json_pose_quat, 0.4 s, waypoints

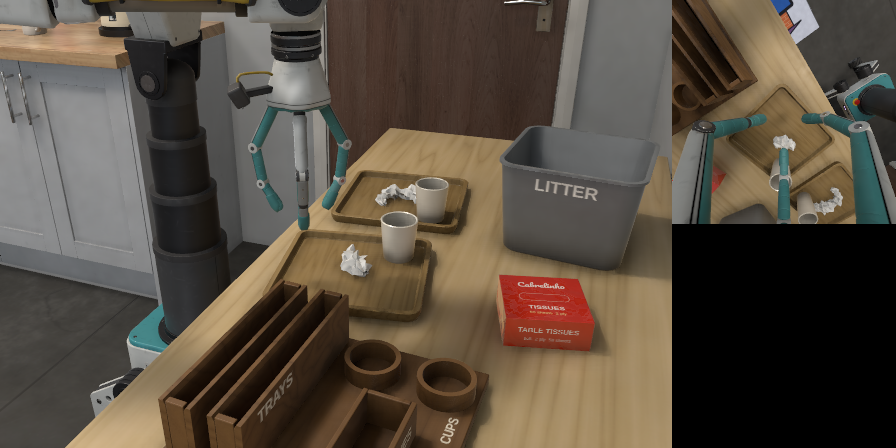R 445 -365 130, -1 3 -100, -43 90 3, 62, tips 0 -37 199, 32 19 199, -32 19 199. Base. Camera 778 -1090 497, -33 84 -44, 93 36 -1
{"arm": {"position": [0.445, -0.365, 0.130], "rotation": [0.003, 0.219, -0.976, -0.014], "gripper": 0.062, "thumb": [0.000, -0.037, 0.199], "index": [0.032, 0.019, 0.199], "middle": [-0.032, 0.019, 0.199]}, "base": [0.000, 0.000, 0.000]}

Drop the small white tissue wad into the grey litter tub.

{"arm": {"position": [0.486, -0.297, 0.116], "rotation": [0.001, 0.497, -0.868, -0.005], "index": [0.033, 0.019, 0.199], "middle": [-0.033, 0.019, 0.199]}}
